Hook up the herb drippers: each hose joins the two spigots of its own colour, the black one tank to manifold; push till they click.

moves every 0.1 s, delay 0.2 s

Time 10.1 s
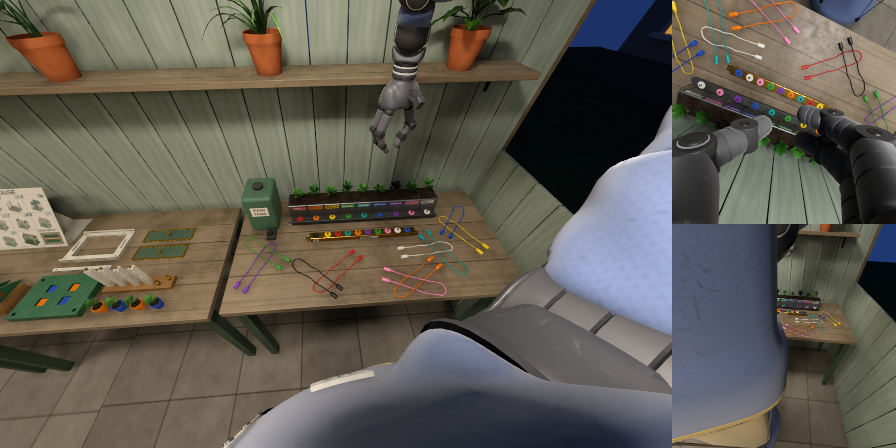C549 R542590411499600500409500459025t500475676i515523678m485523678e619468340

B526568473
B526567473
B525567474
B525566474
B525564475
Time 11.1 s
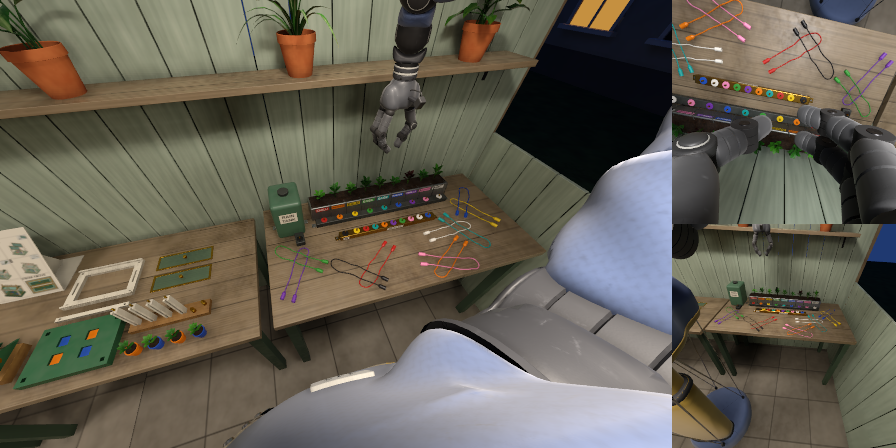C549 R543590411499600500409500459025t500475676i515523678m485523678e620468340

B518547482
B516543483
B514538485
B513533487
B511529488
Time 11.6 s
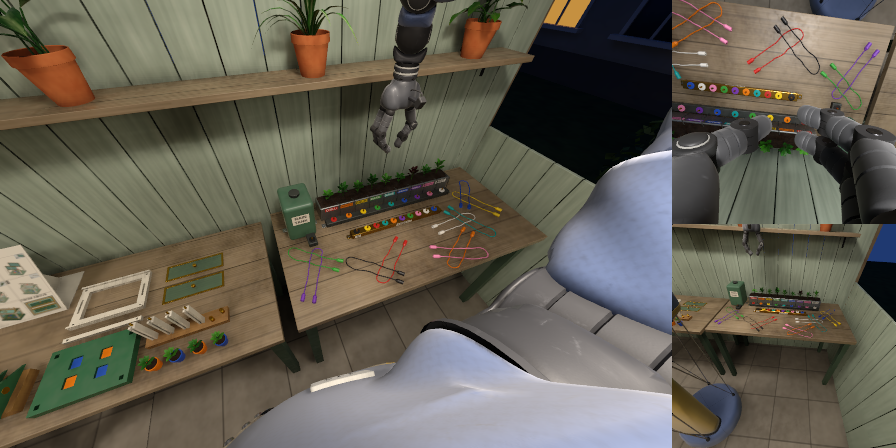C549 R543590411500600500409500459025t500475676i515523678m485523678e622468341

B508524490
B507519493
B505513495
B502507497
hold
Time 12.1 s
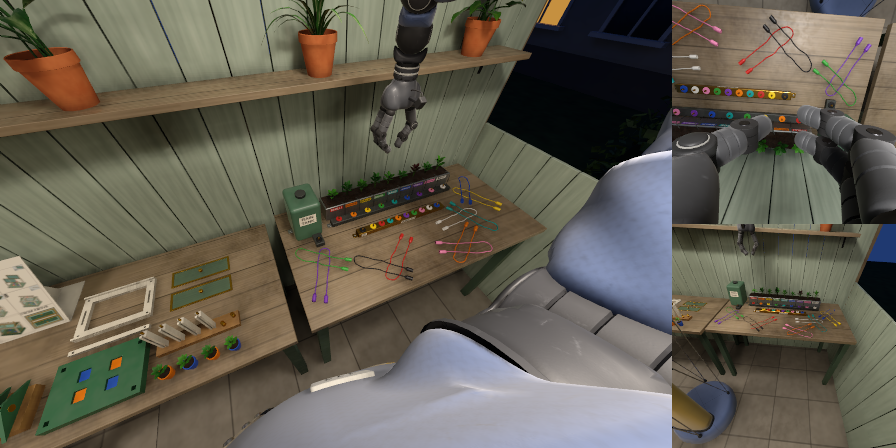C549 R543590411500600500409500459025t500475676i515523678m485523678e623468341

hold
hold
hold
hold
R498498498
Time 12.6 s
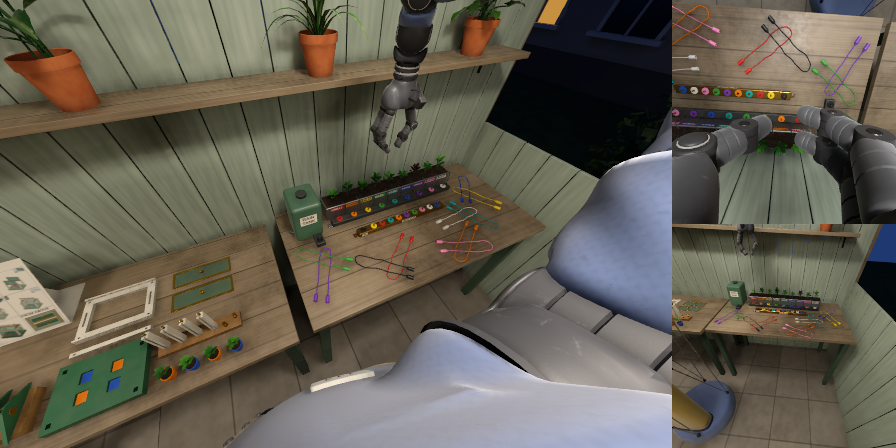C549 R543590411499600500409499459025t500475676i515523678m485523678e622468341

hold
R502498499
R504498499501501500500
R505498499501502500500
R506498500501502500500
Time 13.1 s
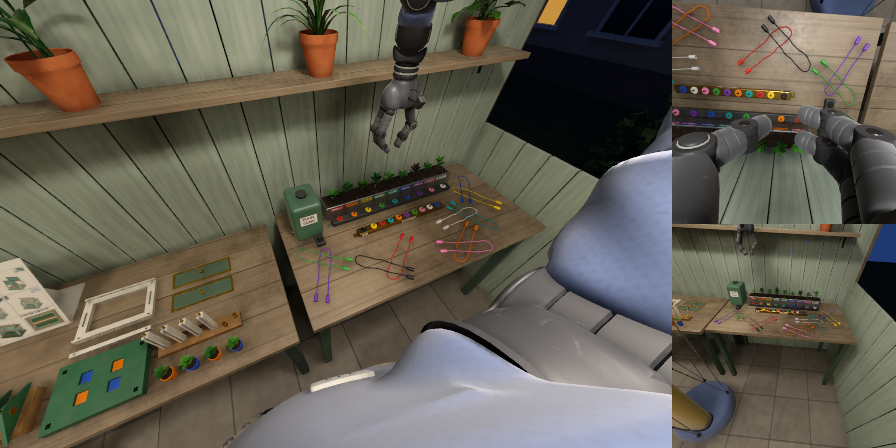C549 R543590411500600500409500459025t500475676i515523678m485523678e623468341

R507498501501502500500
R509498501501503500500e505501496
R510497501501503500500e506500495
R512497501501503500500e508502495
R514497501502504500500e510503495
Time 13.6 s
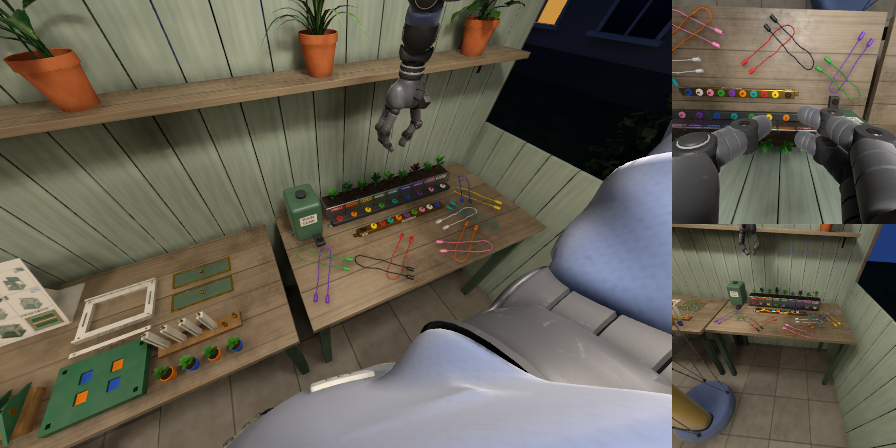C549 R548589412499600502407500464025t500475676i515523678m485523678e626468338

R515498501502505500500e511504494
R516498501502505500500e511504493
R518498501502505501500e511505493
R518498501502505501500e512504492
R520498501502506500500e513505492
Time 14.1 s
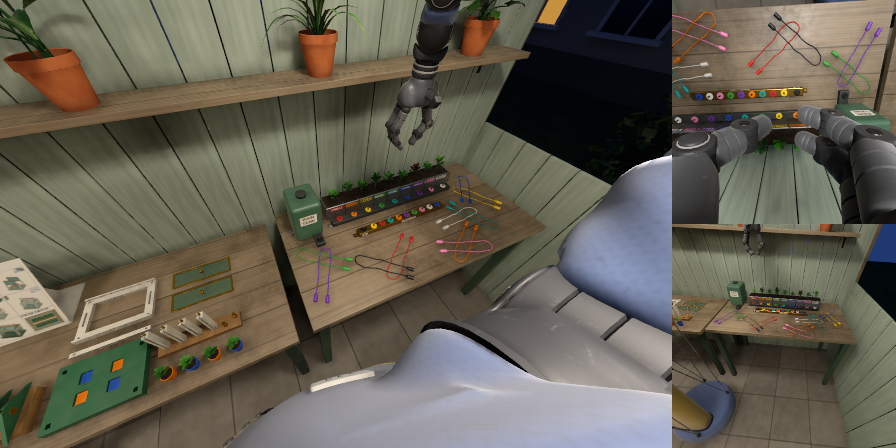C549 R556589414498600505404500471025t500475676i515523678m485523678e632469333

R521499501502506500500e513506492
R522500501502506501500e514507491
R523501501502507501500e515507491
R523501500502507501500e515508490
R524501500502507501500e516509490
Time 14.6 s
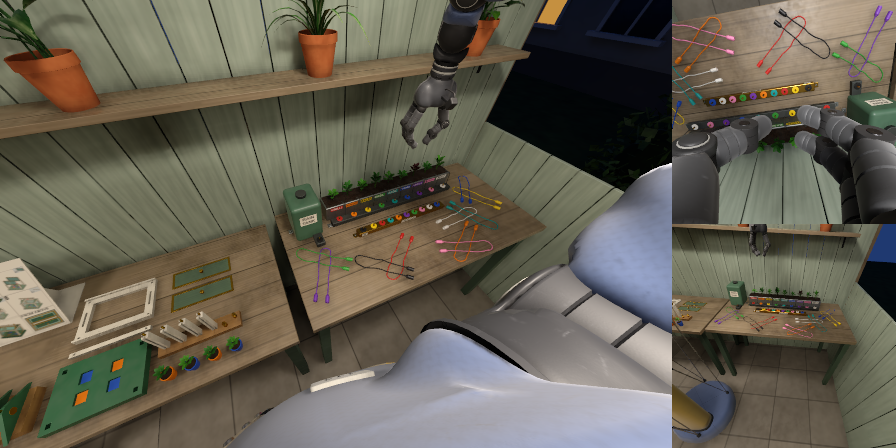C549 R568589416497600508402499483025t500475676i515523678m485523678e640471327

R524502499502507501500e516509489
R524503499502507501500e516510489
R525505498502508501500e517512489
R526506498502508501500e517512489
R525507497502508501500e517513489
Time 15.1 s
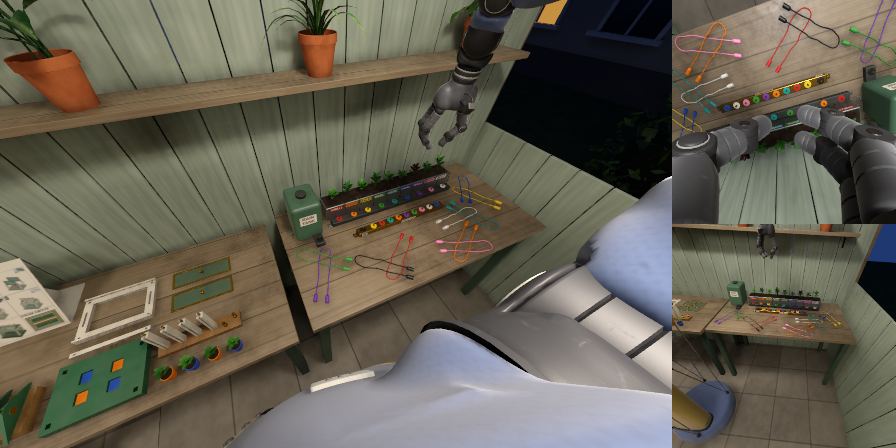C549 R582592417495599512400496497025t500475676i515523678m485523678e649476320

R525508496502509501500e517515489
R524509496501508502500e517516490
R523511496501508502500e517517490
R523512496501508501500e517518490
R522514495501508501500e517519490
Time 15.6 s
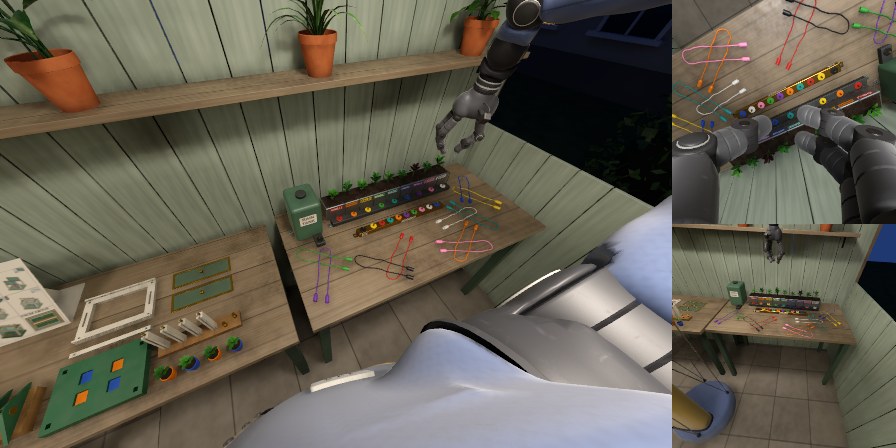C549 R596597417494599516401492512025t500475676i515523678m485523678e659483312

R521514494501508501500e516519490
R520514493501508501500e515518490
R519515494502508501500e515519490
R518516494502508501500e515521491
R517516493501508500500e513521493
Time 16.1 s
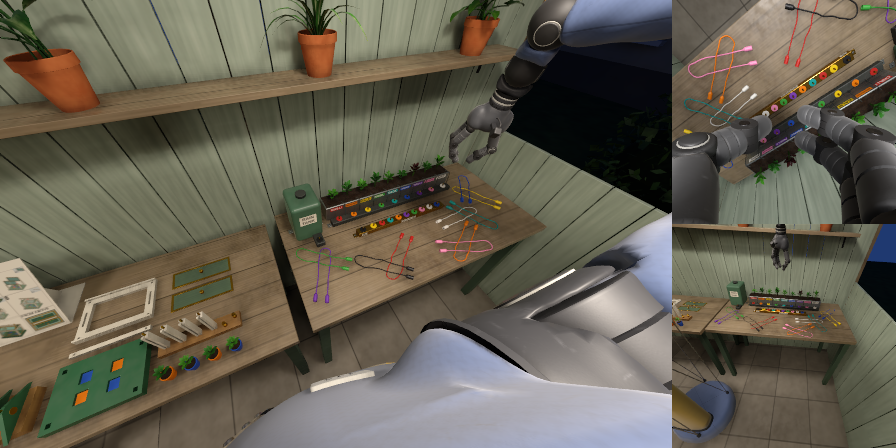C549 R608605415493598519405488527025t500475676i515523678m485523678e667493306

R516517493501507500500e512520493
R515518493501507500500e512522494
R513518493501507500500e512523494
R511519493501506500500e511523495
R510519493501506500500e510524496
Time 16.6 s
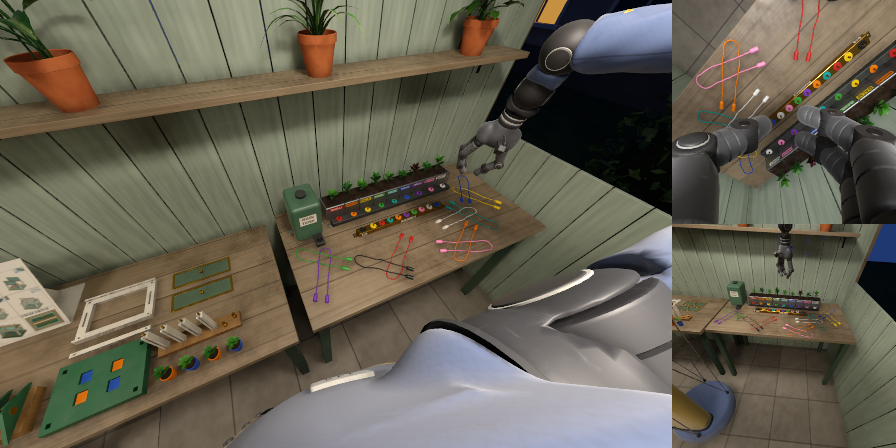C549 R618616412494597522410486540025t500475676i515523678m485523678e674504301

R508520493500506500500e510524497
R506521494500506500500e509524499
R504520495501506500500e508524499
R502521494501506501500e507524499
R500521494500505501500e506523500
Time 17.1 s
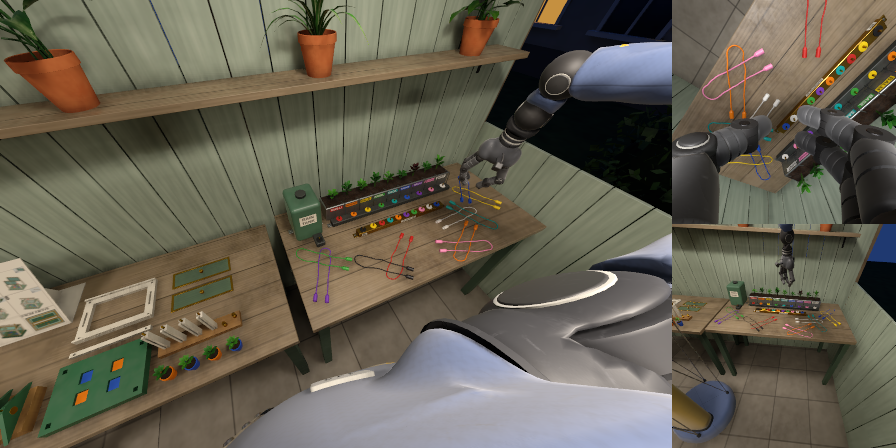C549 R623628410496597523415484550025t500475676i515523678m485523678e679516299

R499520495500505500500e505523502
R498520496501504500500e504524503
R496520496501504500500e503522504
R495519496500504500500e502520505
R493519497500503500500e501522507
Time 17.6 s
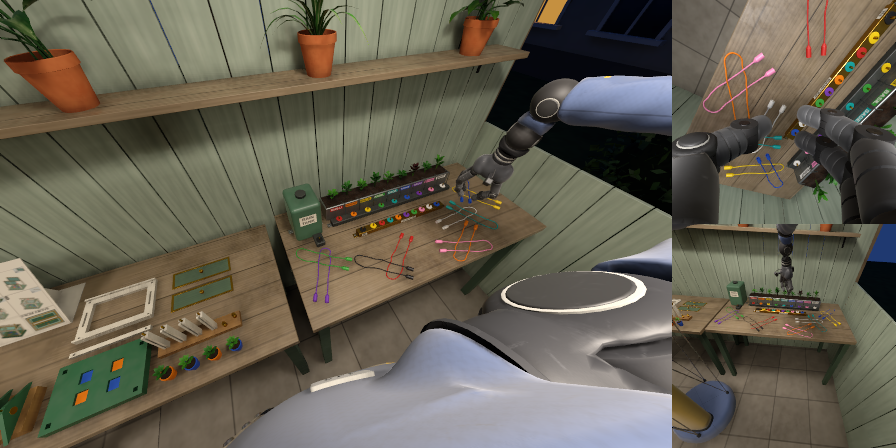C549 R623641408496597524420483558025t500475676i515523678m485523678e682528299

R492518497501503499500e501521506
R491517498501503499500e501519506
R491516498501503500500e500519506
R489516499500503500500e499516508
R489515499500502499500e498516510
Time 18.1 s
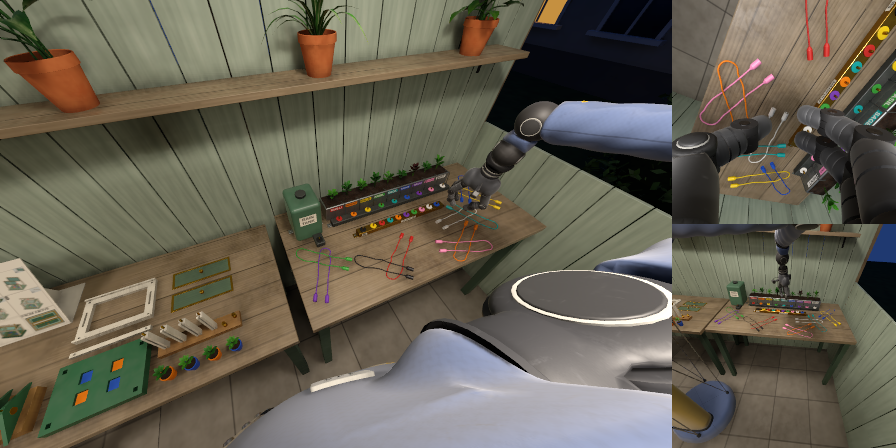C549 R619652408498597525424482563025t500475676i515523678m485523678e682539303

R489513500501502499500e498516509
R488512501502502499500e498514508
R488512500501502499500e497513510
R488510500501501499500e497512510
R489509501501501498500e497511509
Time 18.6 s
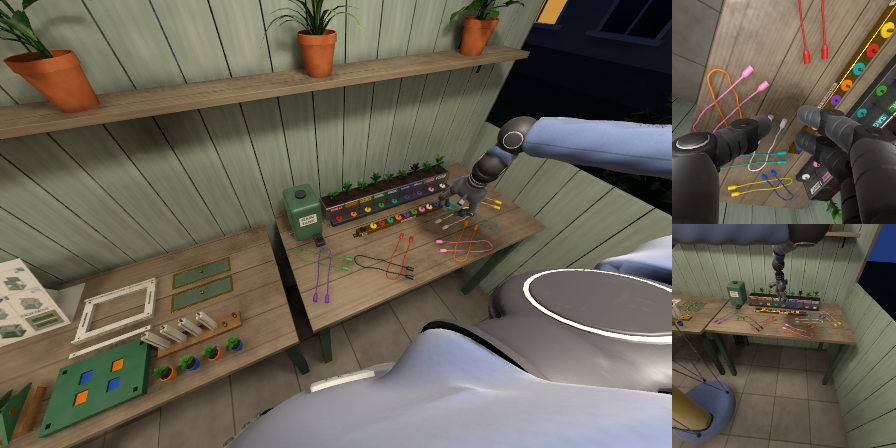C549 R614660408500596526427482566025t500475676i515523678m485523678e681547308

R489508501501501498500e497511510
R489507501502501499500e497508509
R489506501502501499500e497507509
R489505501501501498500e495507510
R489504502502500498500e495507510
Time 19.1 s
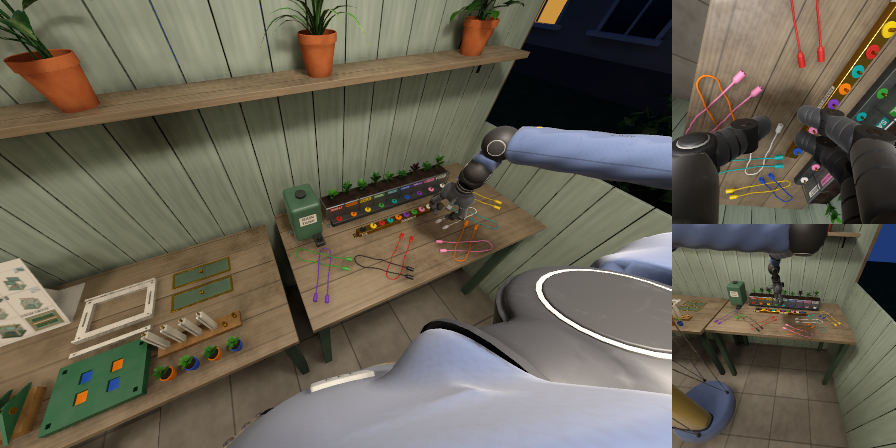C549 R608666410503596529428482567025t500475676i515523678m485523678e679552313

R489504503502500498500
R489504502
R490502502502500499500
R491501502502501498500
R491501502502501498500
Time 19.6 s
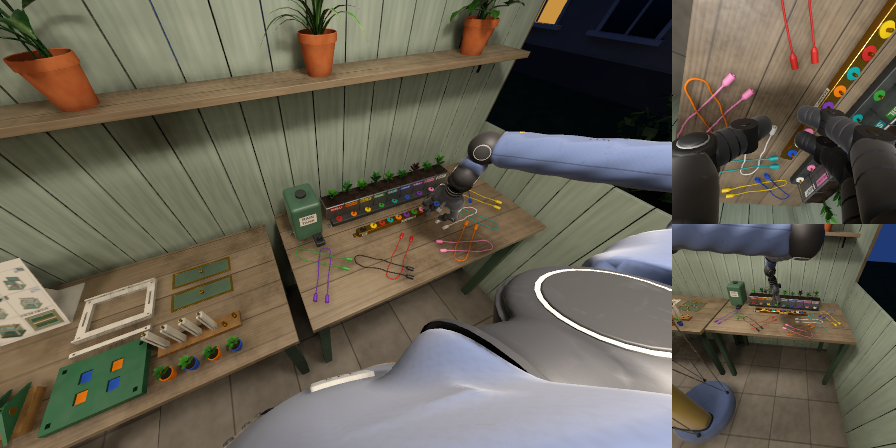C549 R603669412506595531428483567025t500475676i515523678m485523678e676555319

R491501503502500498500
R493500502502500498500e497501508
R493499502
R493499502502500499500e497500507
R494500501502500498500
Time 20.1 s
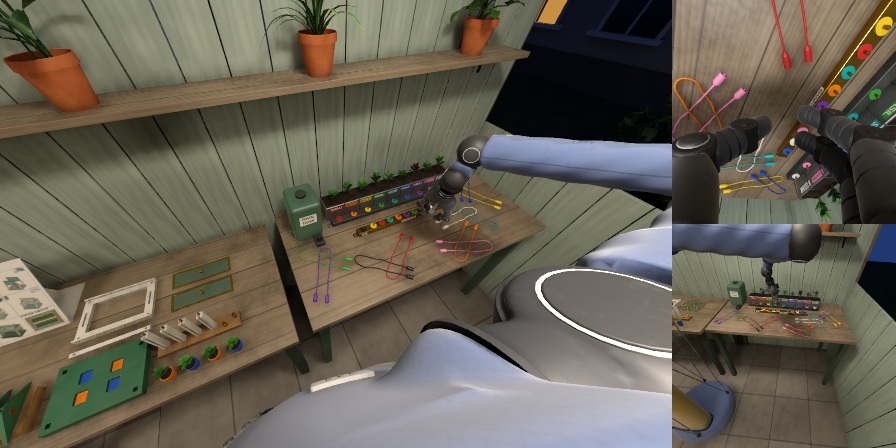C549 R598671414510593534428483567025t500475676i515523678m485523678e673558323

R494498502
R494498502501500499500
R495498502502500499500e497498506
R495498501502499499500e497494506
R495497501502499499500e497495504
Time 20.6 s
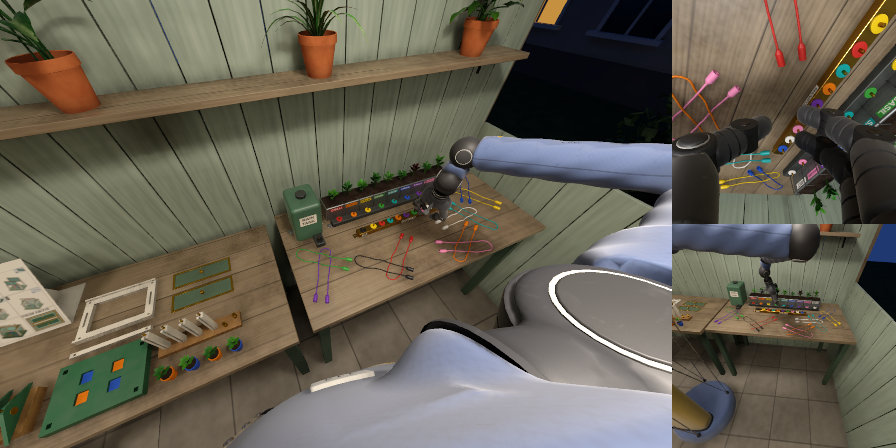C549 R596671416512592537427483566025t500475676i515523678m485523678e671559327

R495496501502500498500
R496496502
R497498501
R498499500
R498497500501500499500
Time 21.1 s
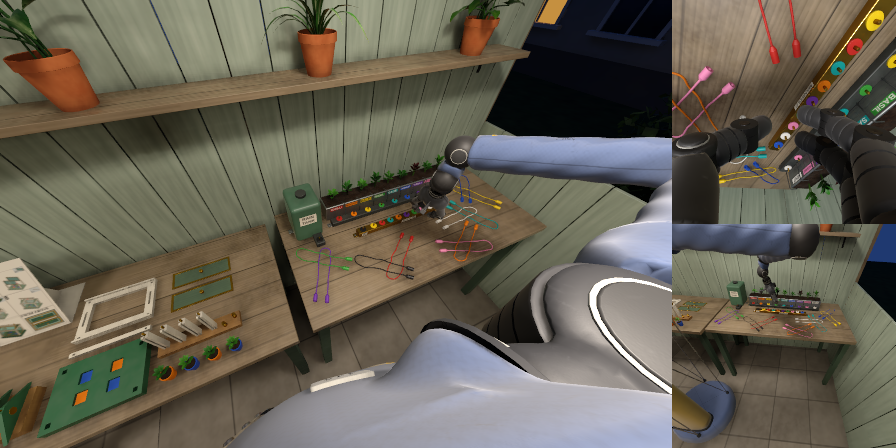C549 R594670417513591539427483566025t500475676i515523678m485523678e670557330

hold
R498498499
hold
hold
R499499498
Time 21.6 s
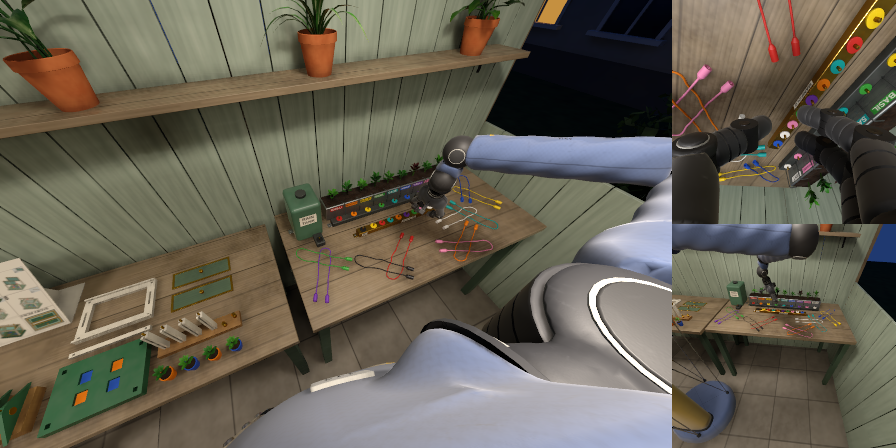C549 R593670418514591540427483566025t500475676i515523678m485523678e669557331

R497504499
R495511500501500500500
R494518501505501498500
R492524501509502495500
R489529501514503493500
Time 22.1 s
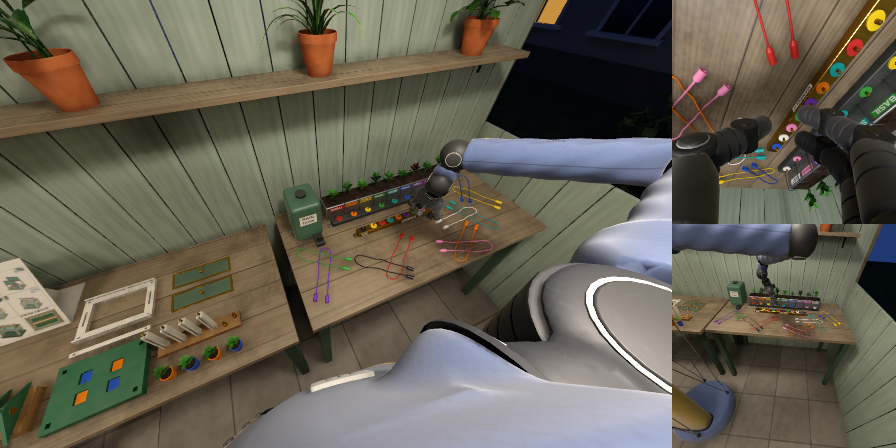C549 R592675419515589542427482566025t500475676i515523678m485523678e667558333

R488534502518504492500
R488535502520505492500e475521529
R488535501520505492500
R488530500518504493500
R490527500514503494500
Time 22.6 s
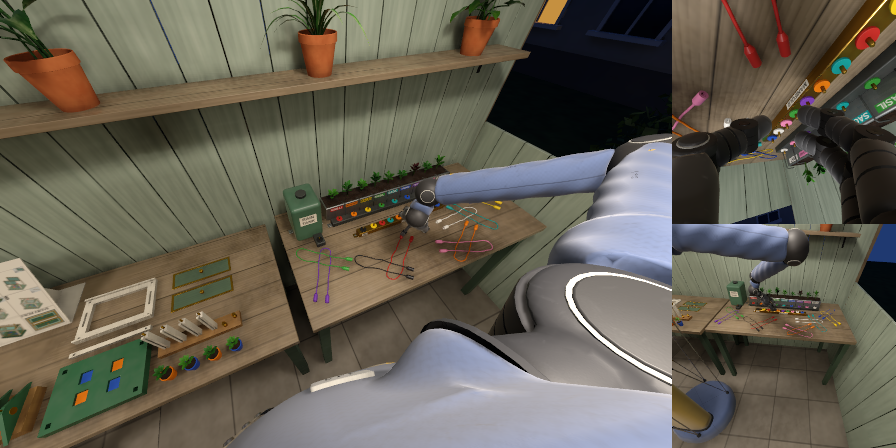C549 R587694421531569565429471564025t500475676i515523678m485523678e654570349

R491524500509501496500
R492522500
R493516500
R493510499
R496504499
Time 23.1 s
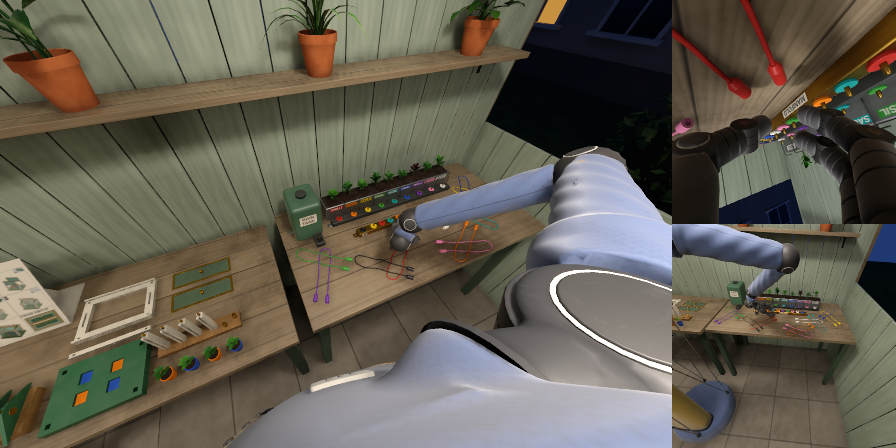C549 R583708423537557573429466562025t500475676i515523678m485523678e644580356

hold
hold
hold
hold
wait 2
R497497499
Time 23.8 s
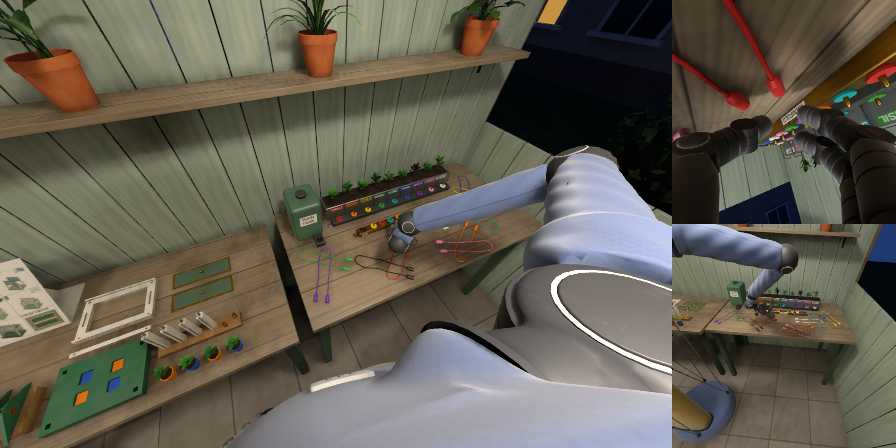C549 R582709423536558573429466562025t500475676i515523678m485523678e643580357

hold
R498498498
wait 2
R498501498
R498505497
R497510497500499500500
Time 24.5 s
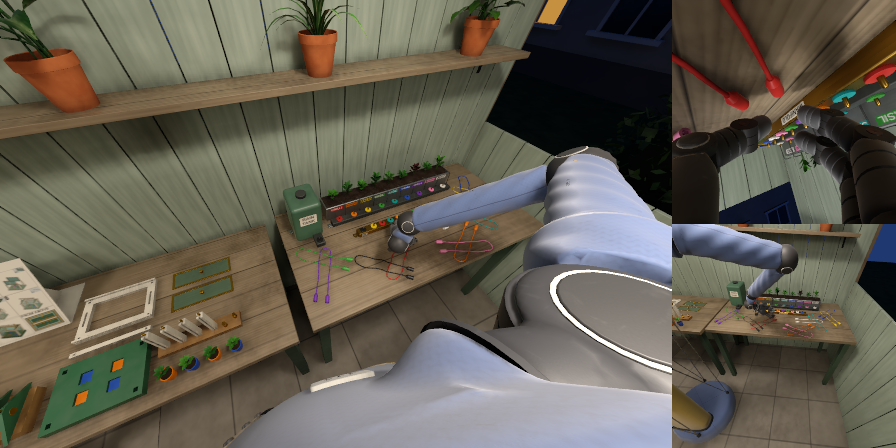C549 R582709423536558573429466562025t500475676i515523678m485523678e643580358

R497514496500498500500e483491516
R497514498e481494517
R498512499e485499512
R499509498t500504499i500497499m500497499e492500508
R499505497t500501500i500499500m500499500e494500505
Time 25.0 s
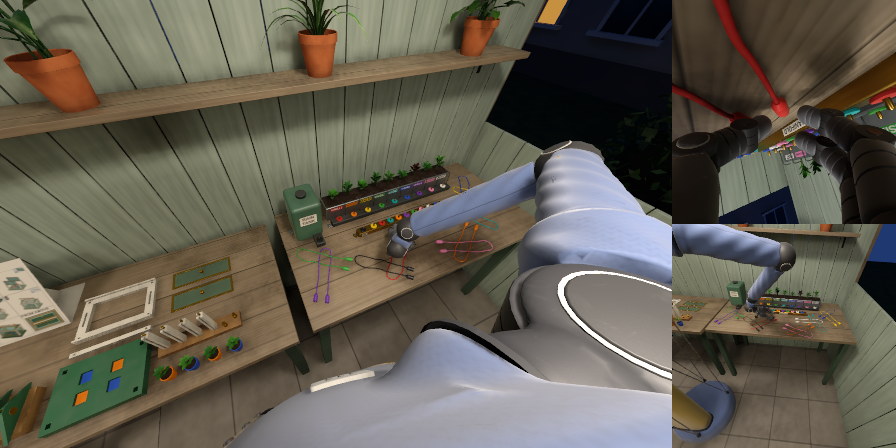C549 R581717422535558574428466560025t500475676i515523678m485523678e636579363

R499504498t500505499i500495499m500495499e495499505
Rt500513495i500488496m500488496e495498505
Rt500523489i500480492m500480492
Rt500523489i500479492m500480492
Rt500518492i500479493
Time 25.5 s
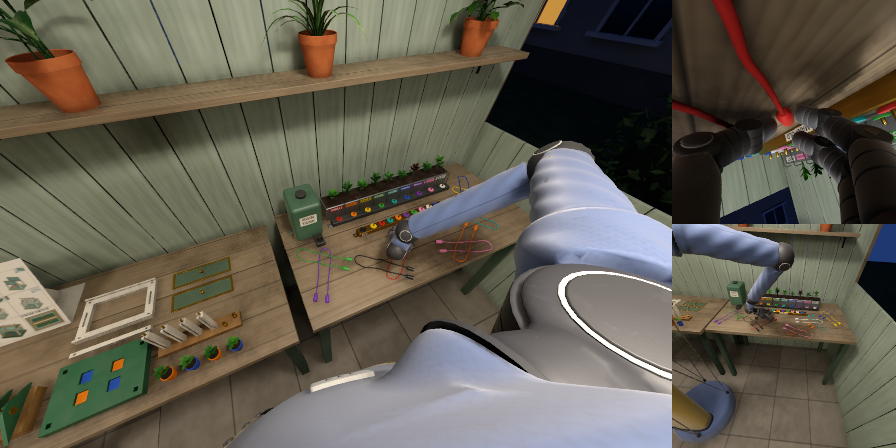C549 R581719422535557574428466560008t500486673i515518676m485515675e635580365

Ri500478492m500493498
Ri500476491
Rt500516492i500475490m500494498
Rt500517492m500493498
hold
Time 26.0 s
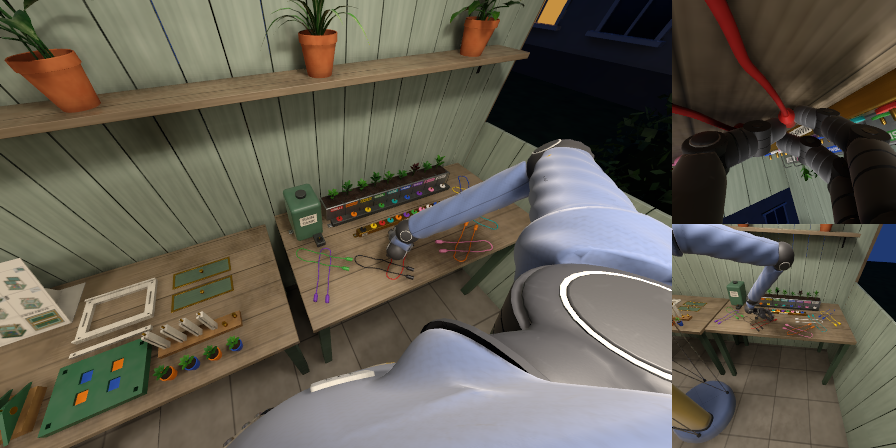C549 R581718422535557574428466560000t500491672i515518677m485503671e635579365

hold
R498501498
Rt500519491i500474490m500493497
R498501498
R498501497
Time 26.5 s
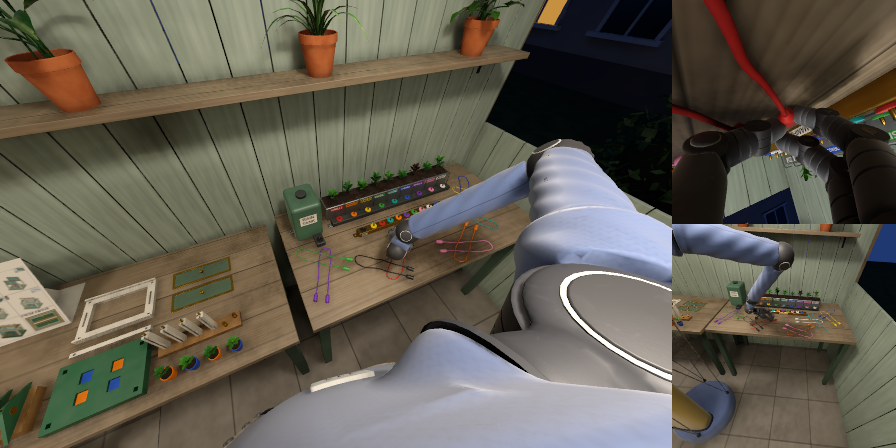C549 R581718422535557574428466560000t500491672i515518677m485502672e635580365

Rt500519490i500473488m500492496
hold
R498502497t500519490i500471488m500491496
R498500497
R498498497i500473488
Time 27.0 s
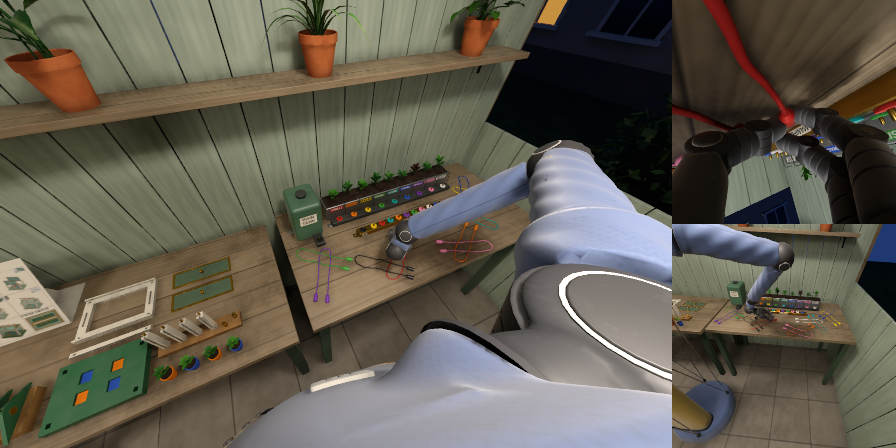C549 R581718422535557574428465561000t500491673i515518678m485502673e635580365

R499494498t500520490i500471487
R499490498
R499488498t500516493i500474489m500495498
R499489497t500510496i500478491m500498499
R499491498t500505498i500483493m500502501
